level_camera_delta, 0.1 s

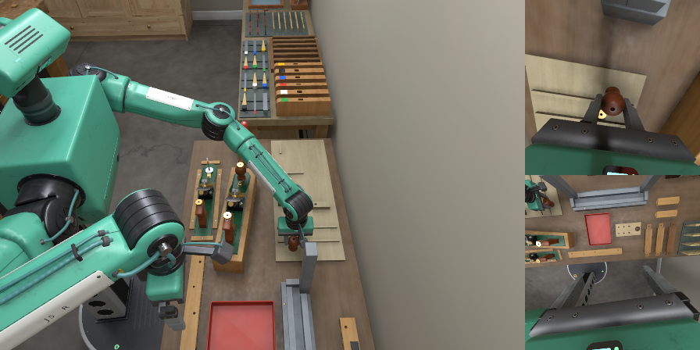R -151 593 250, 0 100 0, 12 0 -99, 110. L 97 1061 617, 0 100 0, -100 0 -1, 38. Base. Camera 1116, -1 76 65, 100 1 0

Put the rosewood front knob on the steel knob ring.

R500500500 L499497500500500500494 B500500500
